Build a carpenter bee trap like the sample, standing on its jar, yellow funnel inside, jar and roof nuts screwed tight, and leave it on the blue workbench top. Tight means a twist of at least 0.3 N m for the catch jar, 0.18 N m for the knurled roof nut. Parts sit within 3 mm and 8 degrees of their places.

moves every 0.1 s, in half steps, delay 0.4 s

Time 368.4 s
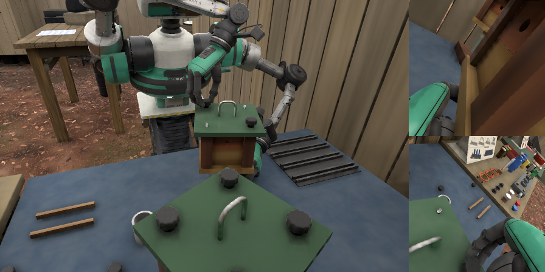C530 R504562408500600499414500449018t514528624i524562626m506561625r490542556l478542551e443496426 L519612396409530471469499595078t515502625i524409626m506408626r490457556l478458551e592578506

Rt503511497i499493498m500496498
R500500500500496500500t500502500i500499500m500499500
R500500500500474500500t500499500i500501500m500501500e489482515
R500498500500446500500t500498500i500501500m500502500
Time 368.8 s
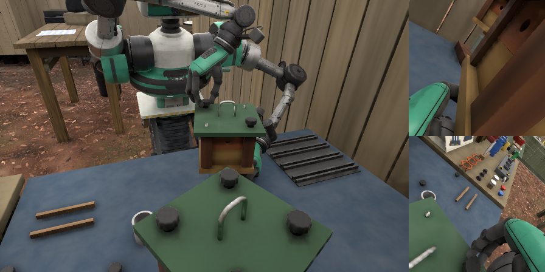C530 R504562408500600499408499461018t514528624i524562626m506561625r490543556l478542551e445499424 L519612396409530471469500595078t515502625i524409626m506408626r490457556l478458551e592578506

R500500500500416500500t500498500i500501500m500502500
R501500498501394498500t500498500i500502500m500503500
R499498497500384500500t500496500i500507500m501507500r500498502l500499502
R498498499500384500500t501498500i500505499m501507499r500498504l500499503e402510471
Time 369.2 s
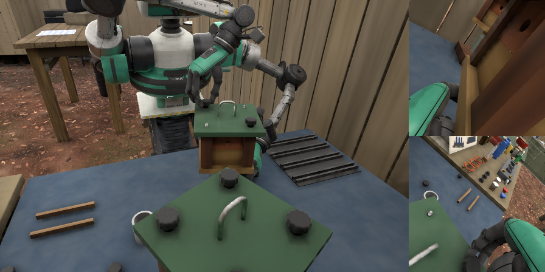C530 R504562408500600499411499454021t514527624i524564626m506562625r490543556l478542551e444497425 L519612396409530471469500595078t515502625i524409626m506409626r490457556l478458551e592578506

R500500500500384500500m500504500r500498507l501498506
R500500500499384497500m500501500l501499504e391540466
R500500500499384497500r500500502l500500503
R500500500501384498500r500500502l500500502
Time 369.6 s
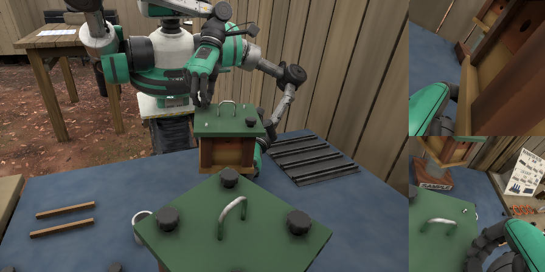C530 R504562408500600500464500407027t514524624i524567626m506566625r490542556l478541551e430496422 L519612396409530471469500595078t515502625i524409626m506409626r490457556l478458551e592578506

R501500498500388500500r500500502e423574472
R501500496501392498500
R501500496503396499500r500500502l501500501
R501500498503398499500
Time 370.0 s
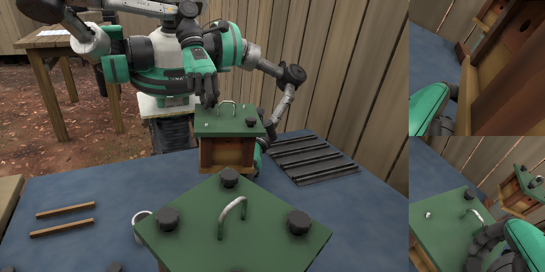C530 R504562408500600500547500412032t515523624i524570625m506570625r490540563l478540557e408504415 L519612396409530471469500595078t515502625i524409626m506409626r490457556l478458551e592578506

R501500498503398499500e518562470
R501500498502394501500l500499501
R502500501502388501500e565548469
R501502503502384501500
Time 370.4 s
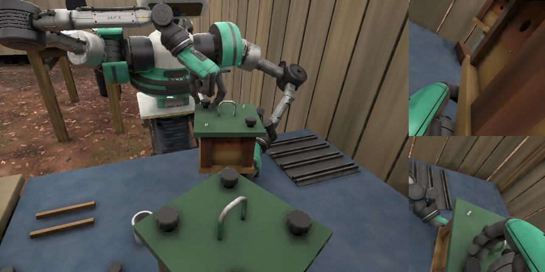C530 R504562408500600499596500473032t515523624i524570625m506570625r490540565l478540558e396519409 L519612396409530470469500595078t515502625i524409626m506409626r490457556l478458551e592578506

R501502503504384501500e599530481
R501502503504382501500
R501500504501392503500e605496501
R501500504501412503500
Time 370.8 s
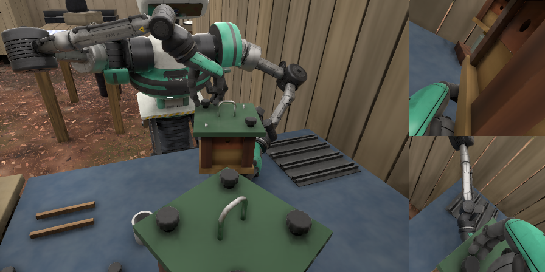C530 R504562408500600499587501549032t515523624i524570625m506570625r490540566l478539559e403531402 L519612396409530470469500595078t515502625i524409626m506409626r490457556l478458551e593578506

R499498502501440503500
R497500501501472503500
R497500501501492503500
hold
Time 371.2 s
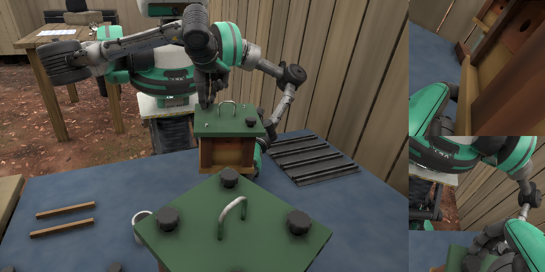C530 R504563408501600500522500598032t515523624i524570625m506570625r490540566l478539560e424535400 L519612396409530471469500595078t515502625i524409626m506409626r490457556l478458551e592578506

hold
Rt500505500i500496500m500495500
hold
Rt500505500i500495500m500495500
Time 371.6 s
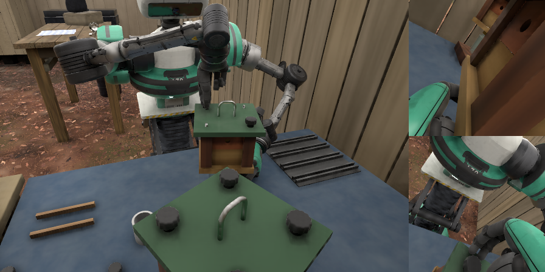C530 R504562408500600500495500600032t515523624i524570625m506570625r490540566l478539560e431535401 L519612396409530470469500595078t515502625i524409626m506409626r490457556l478458551e592578506

Rt500504500i500495500m500495500
Rt500499500i500495500m500495500
R500500500500504500500t500502499i499499499m500499499 Lt502465498
R500500500500526500500t501510497i499497499m500497498r500500498l501501499e473494497
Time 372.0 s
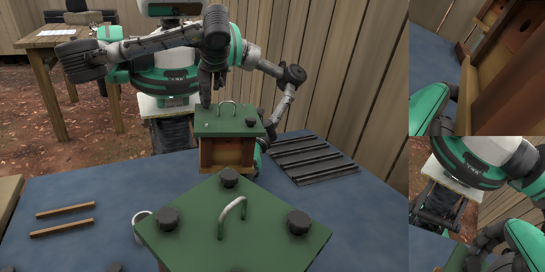C530 R504562408500600501495499600024t515527624i524567625m506566625r490540566l478539560e432535401 L519612396409530470469500595078t515502625i524409626m506409626r490457556l478458551e592578506

R501500498500554500500t502517495i499495498m500495497r500500497l501500497
R499498497500584500500t502518495i499493498m499493497l501500497e422492495
R500498500500606500500t502516496i498492498r500500497l501500497
R500498500500616500500r500500497e391482510
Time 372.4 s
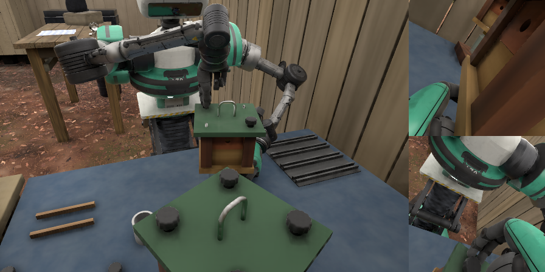C530 R504562408500600501498499600022t515527624i524564625m506564625r490540566l478539560e432535401 L519612396409530470469500595078t515502625i524409626m506409626r490457556l478458551e592578506

R500498500501616498500l500500498
R500498500501614498500r500500497l500500498e410460529
R500498500501612498500
R500498500501608498500r500501497l500501498
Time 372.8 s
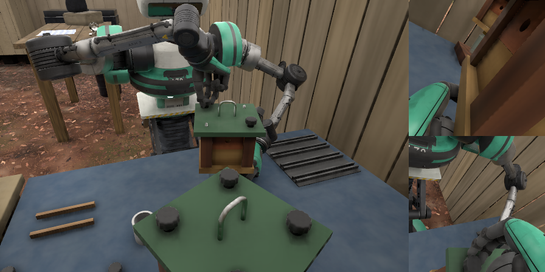C530 R504563408499600500559500580019t515530624i524565625m506563625r490540562l479539556e416533400 L519612396409530471469500595078t515502624i524409626m506409626r490457556l478458551e592578506

R499498502501604498500e477430539
R499498502500602500500
R501498503500602500500r500501498l500501499
R502498501500604500500e549422536
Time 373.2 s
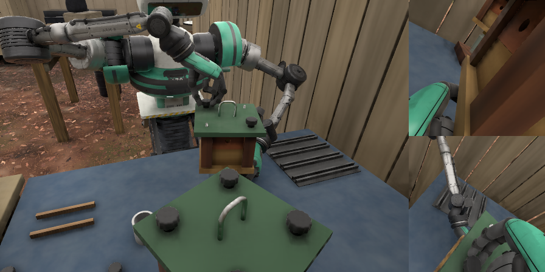C530 R504562408500600500600500510019t515530624i523565625m505563624r490540559l479539554e398525406 L519612396409530471469500595078t515502624i524409626m506409626r490457556l478458551e592578506

R500500500500610500500
R499500502499616502500r500502499l500501499e595426543
R499498502499618502500
R500498500499620502500
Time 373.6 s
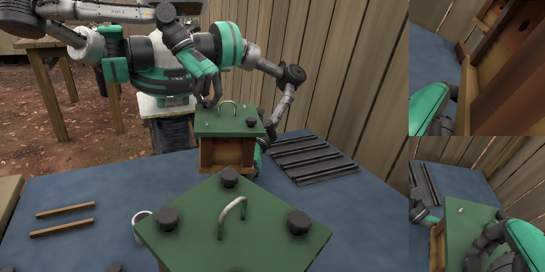C530 R504562408501600501579500439019t514530624i523564625m505563624r490541557l478541552e397510413 L519612396409530471469500595078t515502624i524409626m506409626r490457556l478458551e592578506

R500498500501620503500e614488519
R499500502501618503500
R501500504501618503500
R501500504501610503500
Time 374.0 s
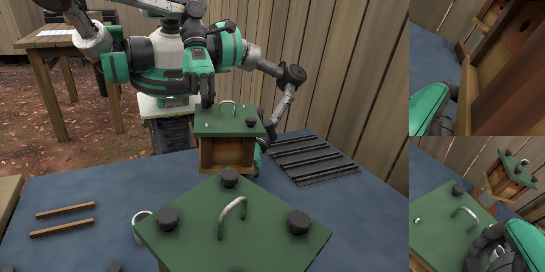C530 R504562408501600500508500400019t514530624i523564625m505563624r490543556l478542551e415496421 L519612396409530470469500595078t515502624i524409626m506409626r490457556l478458551e592578506

R501500504503590503500
R499498504504564501500e536526487
R499498504504532501500
hold
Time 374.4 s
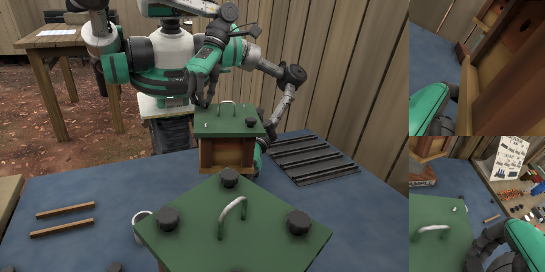C530 R504562408501600498429500429019t514530624i523564625m505563624r490543556l478542551e436495425 L519612396409530470469500595078t516502624i524409626m506409626r490457556l478458551e592578506

hold
hold
Rt501510497i499495498m500497499
R499498502500496500500t500502500i500499500m500499500
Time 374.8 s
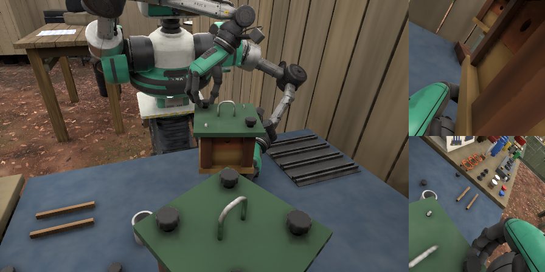C530 R504563408500600499408500461019t514530624i523564625m505563624r490543556l478542551e445499424 L519612396409530470469500595078t515502624i524409626m506409626r490457556l478458551e592578506

R499498502500474500500t500499500i500501500m500501500e490482516
R498498499500446500500t500499500i500501500m500502500
R498500499500416500500t499498500i500502500m500502500
R498500499500396500500t499498500i500503500m500503500
